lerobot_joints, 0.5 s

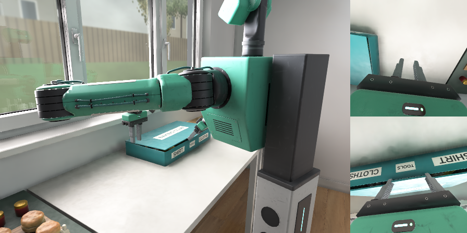R joints 76 49 -109 128 21 -61 82, 522 -150 98, 61 21 -76, -33 94 0, 90. L joints 82 65 -89 131 84 -88 83, 428 276 195, 0 0 -100, -31 95 0, 28. Torso joints 686. Base. Camera -470 733 543, 78 -58 -24, -60 -80 0
{"right_j1.pos": 76.2, "right_j2.pos": 49.4, "right_j3.pos": -109.2, "right_j4.pos": 127.6, "right_j5.pos": 21.4, "right_j6.pos": -60.7, "right_j7.pos": 82.0, "right_grip.pos": 82, "left_j1.pos": 82.5, "left_j2.pos": 65.2, "left_j3.pos": -89.0, "left_j4.pos": 130.7, "left_j5.pos": 83.7, "left_j6.pos": -87.5, "left_j7.pos": 83.5, "left_grip.pos": 25, "t1.pos": 686.4, "forward.pos": 0.0, "left.pos": 0.0, "turn_left.pos": 0.0}

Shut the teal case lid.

{"right_j1.pos": 76.1, "right_j2.pos": 49.4, "right_j3.pos": -109.0, "right_j4.pos": 127.6, "right_j5.pos": 21.7, "right_j6.pos": -60.7, "right_j7.pos": 81.8, "right_grip.pos": 73, "left_j1.pos": 82.5, "left_j2.pos": 65.3, "left_j3.pos": -89.0, "left_j4.pos": 130.8, "left_j5.pos": 83.7, "left_j6.pos": -87.5, "left_j7.pos": 83.5, "left_grip.pos": 25, "t1.pos": 686.4, "forward.pos": 0.0, "left.pos": 0.0, "turn_left.pos": 0.0}
